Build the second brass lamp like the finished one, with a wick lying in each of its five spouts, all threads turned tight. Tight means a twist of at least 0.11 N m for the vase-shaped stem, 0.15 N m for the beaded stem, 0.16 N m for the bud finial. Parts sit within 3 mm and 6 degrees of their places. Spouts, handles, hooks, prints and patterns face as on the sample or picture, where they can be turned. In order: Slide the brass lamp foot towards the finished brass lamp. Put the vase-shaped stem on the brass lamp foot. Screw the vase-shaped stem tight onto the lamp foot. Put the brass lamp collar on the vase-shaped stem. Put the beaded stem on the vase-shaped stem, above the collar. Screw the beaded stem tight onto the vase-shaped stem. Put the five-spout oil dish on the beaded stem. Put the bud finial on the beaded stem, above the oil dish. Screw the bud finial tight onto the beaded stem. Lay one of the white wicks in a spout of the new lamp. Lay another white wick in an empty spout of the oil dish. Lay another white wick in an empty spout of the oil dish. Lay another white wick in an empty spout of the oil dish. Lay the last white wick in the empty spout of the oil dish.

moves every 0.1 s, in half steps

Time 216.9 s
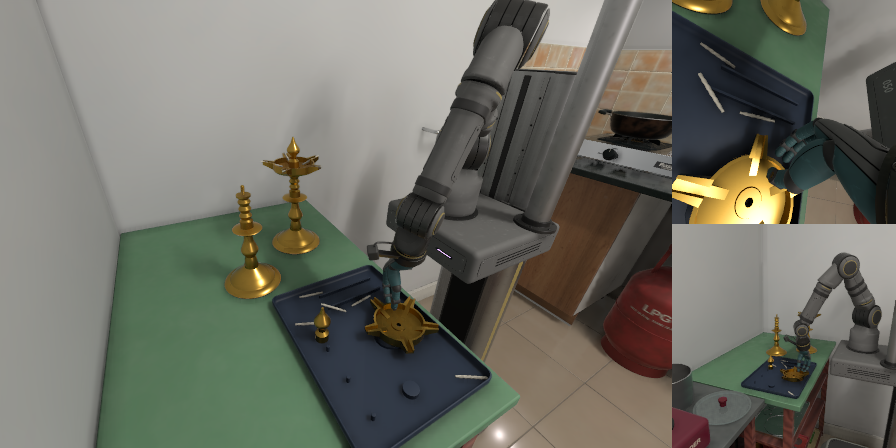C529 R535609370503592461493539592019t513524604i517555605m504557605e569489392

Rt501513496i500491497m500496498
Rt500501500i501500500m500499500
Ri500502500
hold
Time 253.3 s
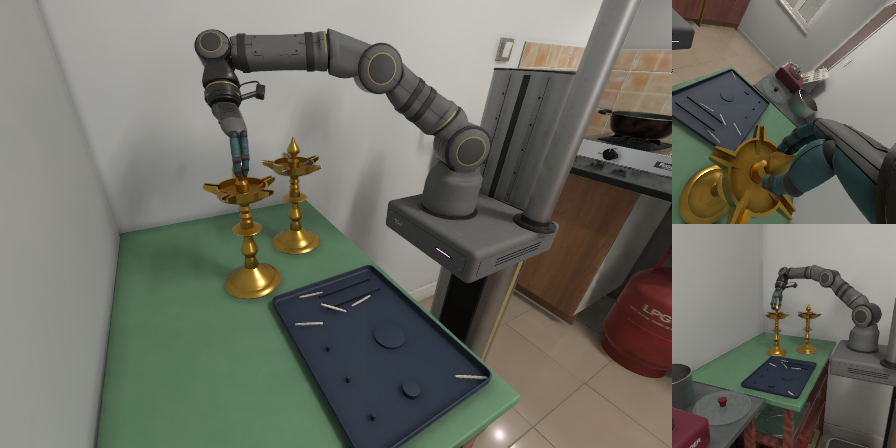C529 R458546393500600499537500407034t513516605i517563605m504563605e522504426

hold
R500498500
Rt500504500i500497500m500497500
Rt500506500i500494500m500495500
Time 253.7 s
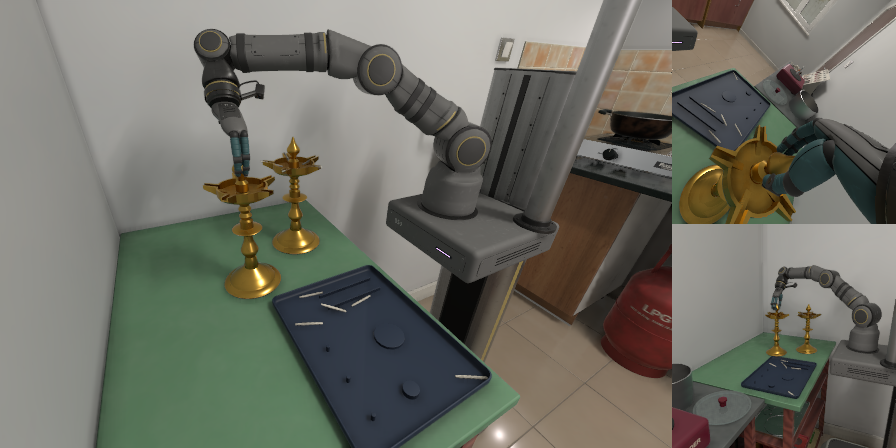C529 R458546393500600500539500408031t513518605i517561606m504562605e522504426

R500500500500502500500t500506500m500495500
Rt500506500i500494500m500495500
Rt500502499i500498499m500499499
R500500500500502500500t500507498i500496499m500499499
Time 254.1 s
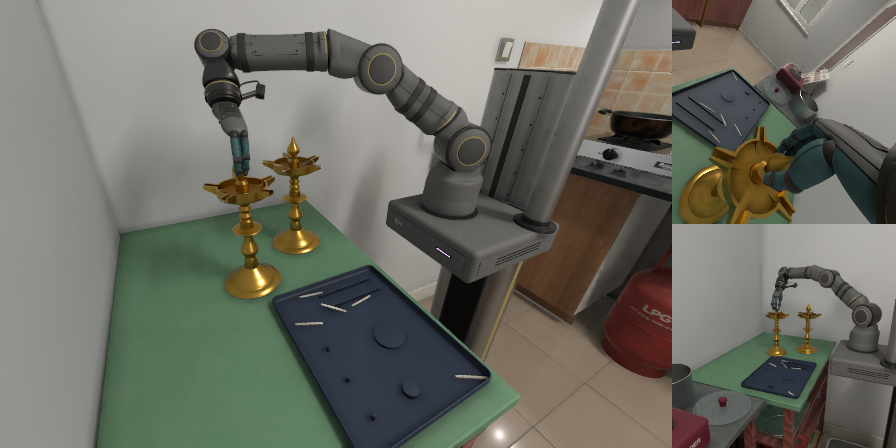C529 R458546393500600500538500407025t513520605i517558606m504559605e523504426

R500500500500508500500t501512497i500493498m500497499
R499498502500532500500t501514496i500492498m500496499
R500498500500560500500i500492498
R500498500500592500500m500496499
